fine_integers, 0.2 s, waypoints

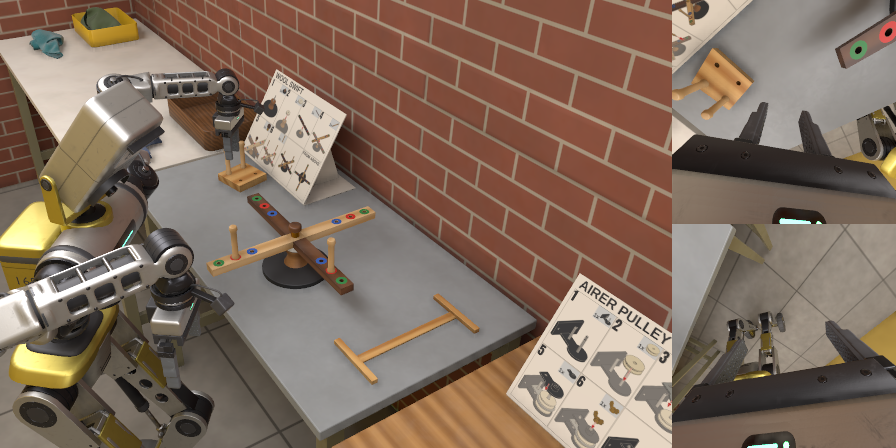R 322 -297 285, 0 0 -100, 0 -100 0, 110. L 189 600 187, 0 0 -100, -11 -99 0, 44. Base. Camera 645 -1078 1093, -8 83 -56, 100 10 1
32153,-29691,28463,-31405,-8,-9,11000,18903,59974,18678,31326,-1737,-6,4418,0,0,0

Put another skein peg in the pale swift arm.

32158,-29689,28461,-31413,-8,-6,11000,17126,64722,17978,31372,315,-2,4418,0,-7,2
